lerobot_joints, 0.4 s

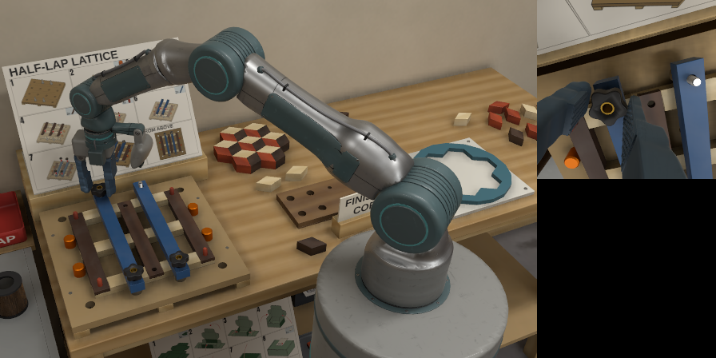R joints -35 62 61 0 57 -114, 616 414 100, 1 0 -100, -51 -86 0, 39. Torso joints 298. Base. Camera -655 604 1077, 72 -34 -60, -41 -91 2
{"j1.pos": -35.4, "j2.pos": 61.9, "j3.pos": 60.9, "j4.pos": -0.4, "j5.pos": 56.7, "j6.pos": -113.6, "grip.pos": 44, "t1.pos": 298.0, "forward.pos": 0.0, "left.pos": 0.0, "turn_left.pos": 0.0}

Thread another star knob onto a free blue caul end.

{"j1.pos": -36.7, "j2.pos": 62.2, "j3.pos": 60.5, "j4.pos": 0.0, "j5.pos": 56.9, "j6.pos": -61.5, "grip.pos": 33, "t1.pos": 297.9, "forward.pos": 0.1, "left.pos": 0.2, "turn_left.pos": 0.0}
